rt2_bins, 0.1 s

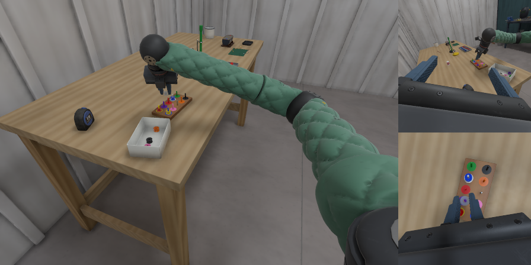R 845 -279 87, 41 -24 -88, -49 -87 0, 20. L 818 184 308, 24 -97 -7, -90 -19 -40, 110. Camera 139 -42 456, 69 -38 -62, -48 -88 0

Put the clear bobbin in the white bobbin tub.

0 113 138 128 128 128 132 255 128 128 128 128 128 128 0
